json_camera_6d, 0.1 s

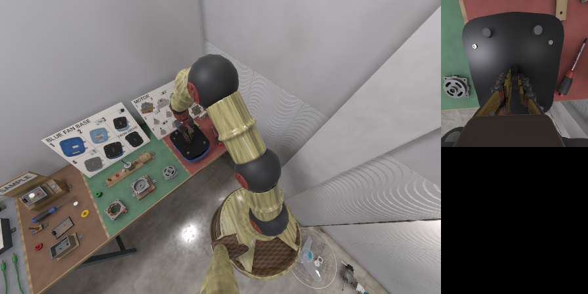R -197 -57 931, -1 50 87, 79 -53 31, 13. Camera 1704, 0 -50 -87
{"arm": {"position": [-0.197, -0.057, 0.931], "rotation": [-0.611, -0.690, 0.388, 0.791, -0.528, 0.308], "gripper": 0.013}}

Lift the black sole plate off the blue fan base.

{"arm": {"position": [-0.206, -0.065, 0.935], "rotation": [-0.427, -0.787, 0.446, 0.904, -0.368, 0.216], "gripper": 0.000}}
